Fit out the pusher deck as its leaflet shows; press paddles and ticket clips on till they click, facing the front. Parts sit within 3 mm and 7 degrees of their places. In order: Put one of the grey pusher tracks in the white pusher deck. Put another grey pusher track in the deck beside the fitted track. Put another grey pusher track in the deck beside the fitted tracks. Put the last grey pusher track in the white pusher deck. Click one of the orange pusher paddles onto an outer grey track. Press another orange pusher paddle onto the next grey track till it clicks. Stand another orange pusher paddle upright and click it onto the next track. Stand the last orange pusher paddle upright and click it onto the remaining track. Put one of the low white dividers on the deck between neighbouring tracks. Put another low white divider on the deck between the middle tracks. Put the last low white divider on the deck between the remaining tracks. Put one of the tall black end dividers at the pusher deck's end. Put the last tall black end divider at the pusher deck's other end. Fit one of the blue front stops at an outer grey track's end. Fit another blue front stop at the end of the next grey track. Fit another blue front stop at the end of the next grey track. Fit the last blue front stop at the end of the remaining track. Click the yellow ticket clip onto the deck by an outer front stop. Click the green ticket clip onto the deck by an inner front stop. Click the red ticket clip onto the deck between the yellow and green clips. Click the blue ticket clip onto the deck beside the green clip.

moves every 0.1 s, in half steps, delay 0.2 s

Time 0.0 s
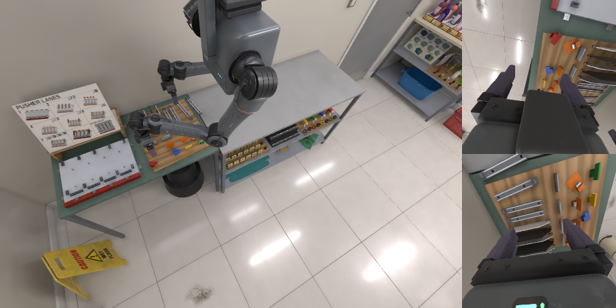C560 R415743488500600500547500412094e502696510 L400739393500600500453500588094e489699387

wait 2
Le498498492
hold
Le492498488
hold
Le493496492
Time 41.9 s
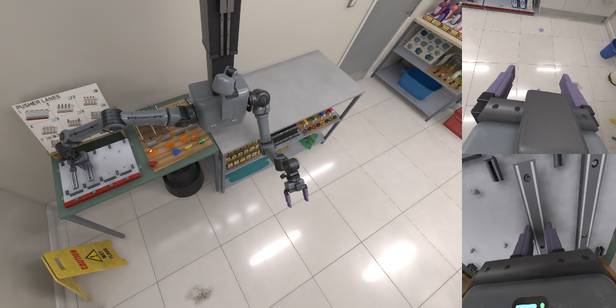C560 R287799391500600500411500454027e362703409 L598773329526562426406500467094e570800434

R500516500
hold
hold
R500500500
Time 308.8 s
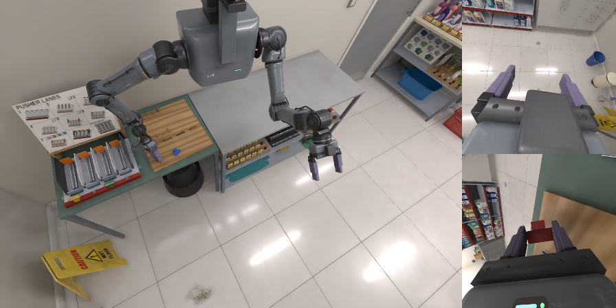C560 R395795404547573450442568544051e358672422 L597681329526562426405500467094e569708434

R514500506526510477500
R514500504526510477500
R511500503526508477500
R513500507527508479500
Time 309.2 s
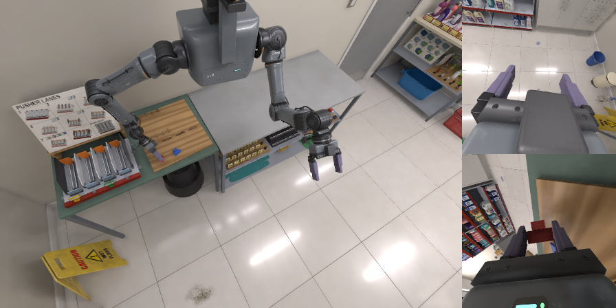C560 R398795405557572460459567562051e358671421 L597681329526562426405500467094e569708434

R514500506527510479500
R514500504528508481500
R512500505529508480500
R512500505530508482500
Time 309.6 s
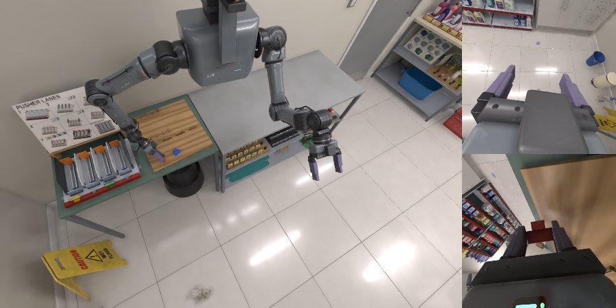C560 R401795406566569470475558577051e358671420 L597681329526562426405500467094e569708434

R513500507530508482500e507506489
R514500504531506484500
R514500504533506484500
R513500507533506485500
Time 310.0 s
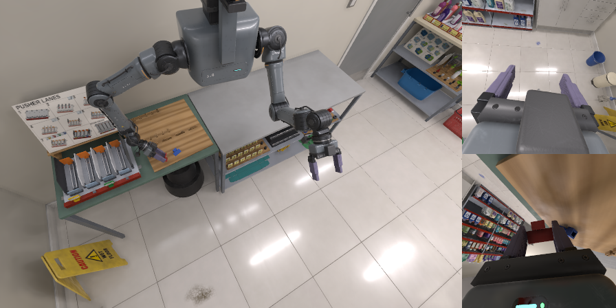C560 R404795408574564482487541590051e359672418 L597681329526562426405500467094e569708434

R511500507532506488500
R510500505532506488500
R512500505530504489500
R512504505526504490500
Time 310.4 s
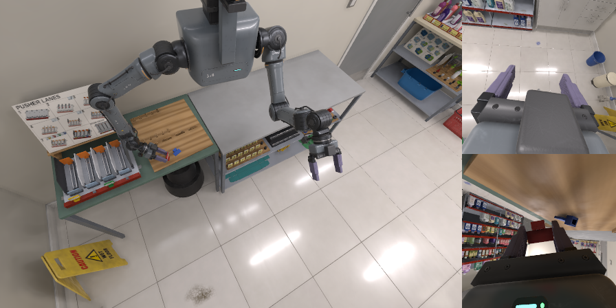C560 R406795409580559494495518598051e361675417 L597681329526562426405500467094e569708434

R509518503519502494500
R505528503510500497500
R504526501
R501520502
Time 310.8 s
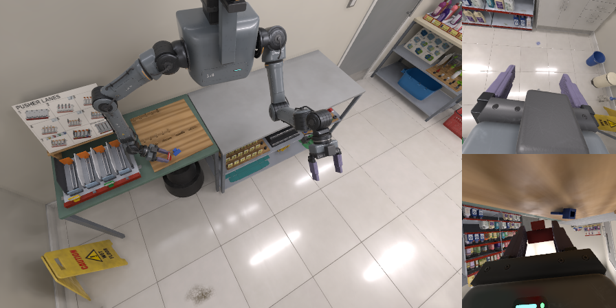C560 R409798410584554502498501600051e363680417 L597681329526562426405500467094e569708434

R498514501501502502500
R500510500
R499506498
hold
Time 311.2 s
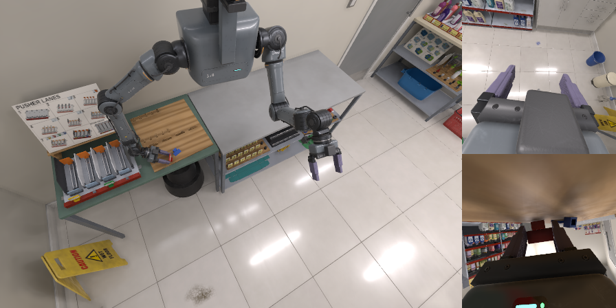C560 R409802410584554501498500600051e365684418 L597681329526562426405500467094e569708434

hold
R500502500500500500517
hold
hold
hold
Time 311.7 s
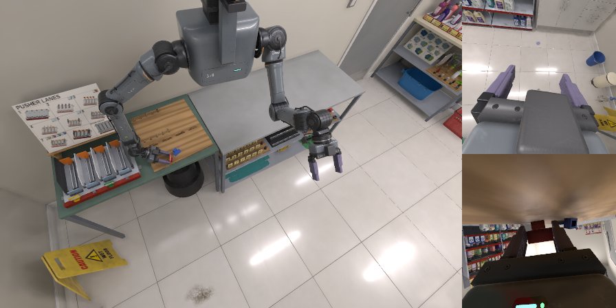C560 R409802410584554502498500600051e365684419 L597681329526562426405500467094e569708434

hold
R502502499
hold
hold
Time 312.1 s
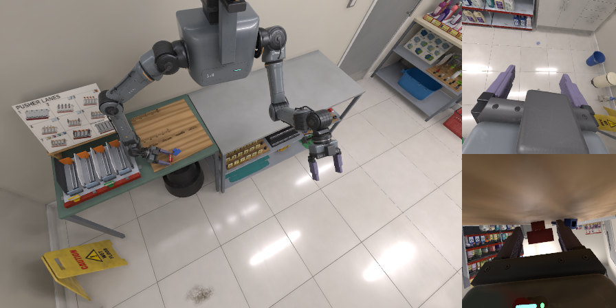C560 R409802410584554502498500600068e365684419 L597681329526562426405500467094e569708434

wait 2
R500476500
R500452500498500501500
R497446497493498504500
R500452500487496506500
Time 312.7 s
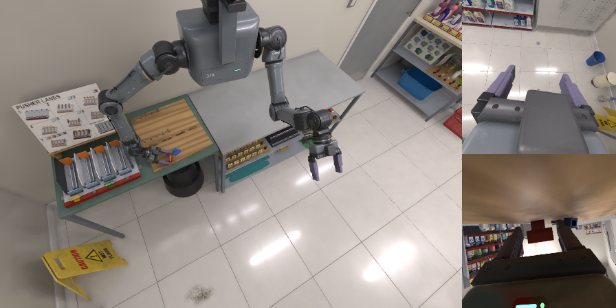C560 R409799410584554501498500600068e363679417 L597681329526562426405500467094e569708434

R500468500480492510500
R499486498473490513500
R499494496471490515500
R497496499472490517500
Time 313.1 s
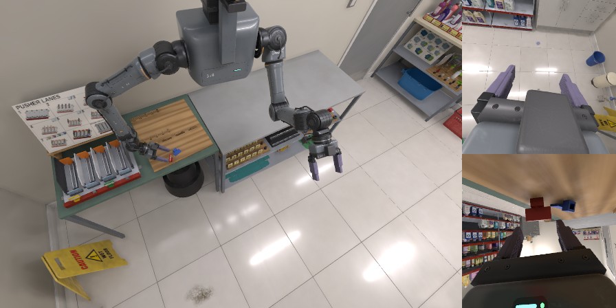C560 R409790409580560498493512599068e358668416 L597681329526562426405500467094e569708434

R497496499472488517500
R499496498472488517500
R499494496472486517500
R497494497472486519500
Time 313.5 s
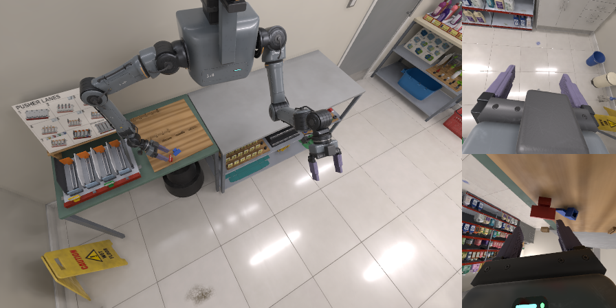C560 R408789409572568490482532593068e357663415 L597681329526562426405500467094e569708434

R499494498474486518500
R500496500474486518460
R499496498475486520460
R499494498477484522460
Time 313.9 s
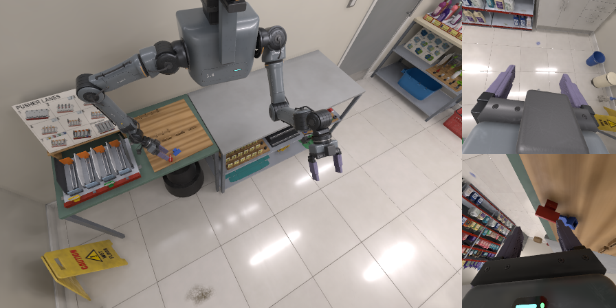C560 R408788408564575483466547581068e356659416 L597681329526562426405500467094e569708434

R497494499477484522500
R497494499477484522500
R499494498480484523472
R501494496480484523500
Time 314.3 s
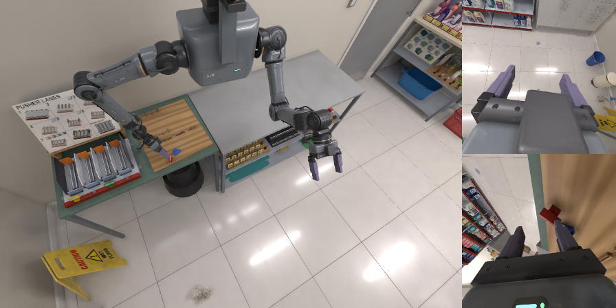C560 R408787408553581475449554567047e355656416 L597681329526562426405500467094e569708434

R501494497480482523500
R500496500481482525500
R499496498482482524500
R501496497484482524500
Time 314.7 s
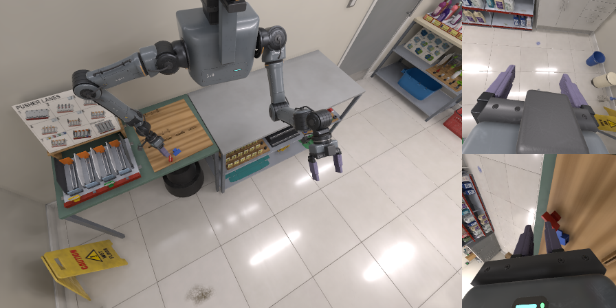C560 R408785408541586469431552550026e355656416 L597681329526562426405500467094e569708434

R501496497483482526500
R504496501485482526500
R504496501487482525500
R502496499487480527500
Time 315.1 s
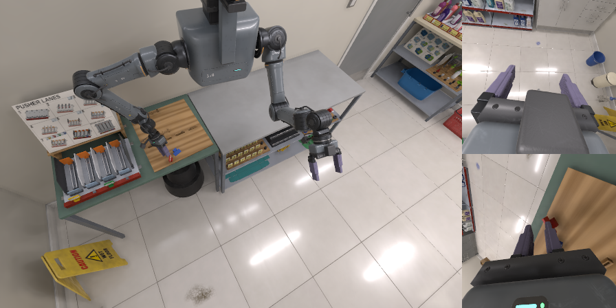C560 R408784407529588463415542533026e355657416 L597681329526562426405500467094e569708434

R502498499488480529500
R504498499488482529500
R504498499489482526500
R504498499491482526500e510530497
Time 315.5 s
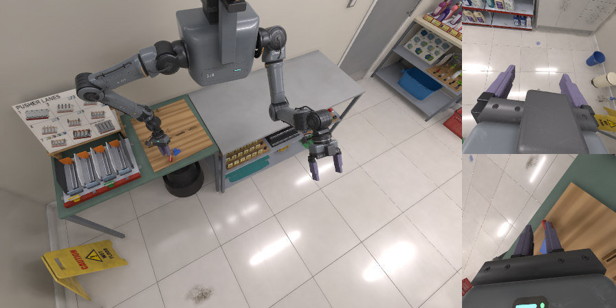C560 R409784407516589458404525516026e356662417 L597681329526562426405500467094e569708434

R502500499493484525500
R506504498494486523500
R503516501497490516500
R502526499496496508500
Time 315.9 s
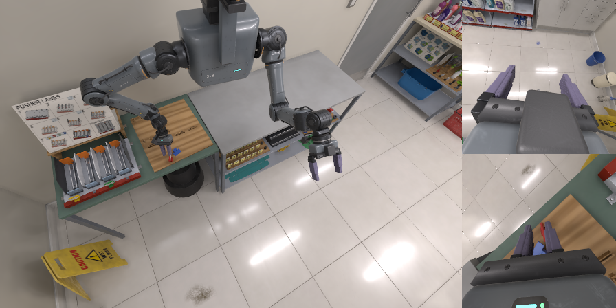C560 R409783407504588454400506502026e358668417 L597681329526562426405500467094e569708434

R499518498499498503500
R500506500
hold
hold
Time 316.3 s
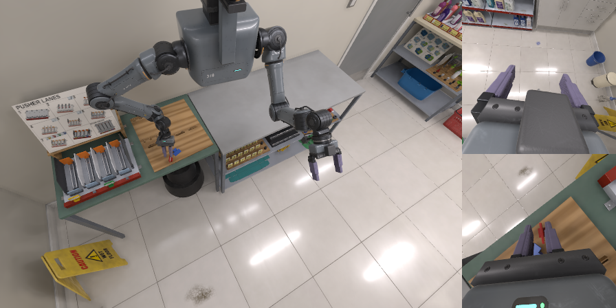C560 R410787407501588452400500498026e359672417 L597681329526562426405500467094e569708434

hold
hold
R498518501498500501500
R498536501
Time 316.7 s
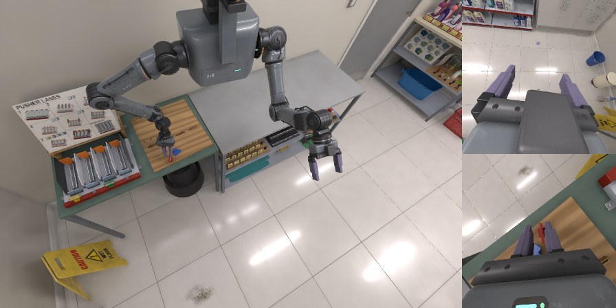C560 R410787407501588452400501498026e359672417 L597681329526562426405500467094e569708434

R500540500
R500538500501500502500
R498530501
R500522500
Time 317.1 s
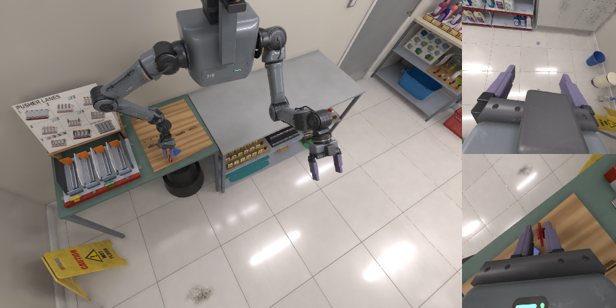C560 R409796407501588452400500498026e362679418 L597681329526562426405500467094e569708434

hold
hold
R500500500500498500474
hold
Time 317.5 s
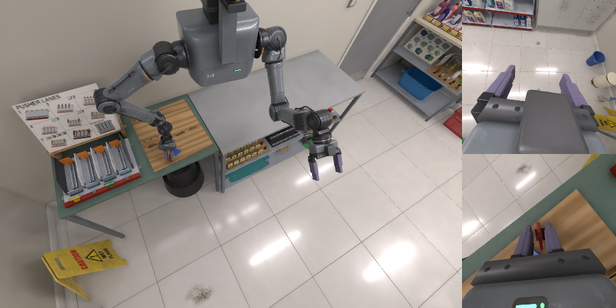C560 R409798407500588452400499498026e363680418 L597681329526562426405500467094e569708434

R500500500500500500500
hold
hold
hold
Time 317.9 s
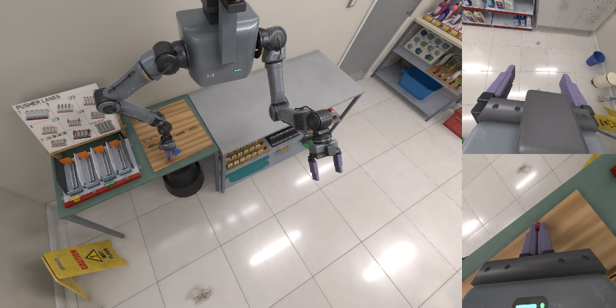C560 R409799407501588452400499497005e363680418 L597681329526562426405500467094e569708434

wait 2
R497476499
R490452495
R465446482500504500500
R439450467502510499500
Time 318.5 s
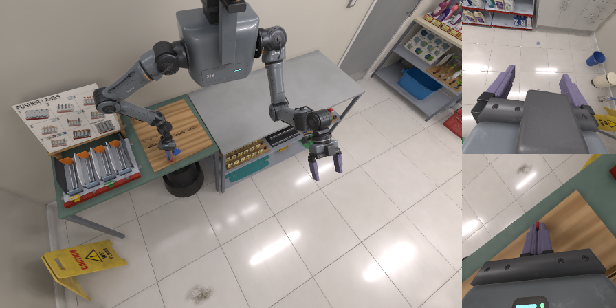C560 R409795407501588452400499497005e361676418 L597681329526562426405500467094e569708434

R419460454503520497500
R409472449505528496500
R405482450506532498500
R403486451506534500500
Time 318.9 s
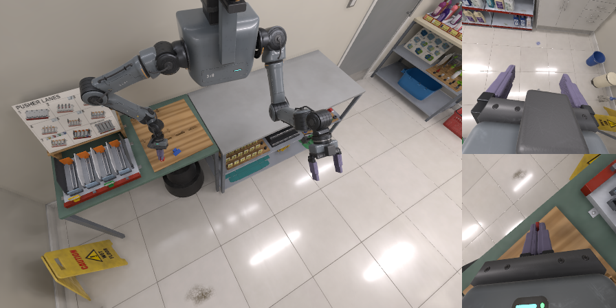C560 R394785399496588453400501509005e356658415 L597681329526562426405500467094e569708434

R405488450506534500500
R402490447504534501500
R402492449502534499500
R404492448502536499500
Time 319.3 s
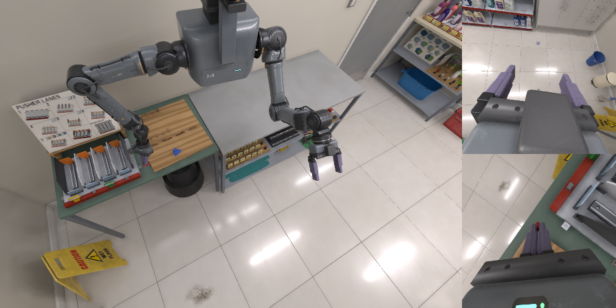C560 R373782387486590459406500534005e354646415 L597681329526562426405500467094e569708434

R404490448501536502500
R404490448501534502500
R402490449499534503500
R402490449499534504500
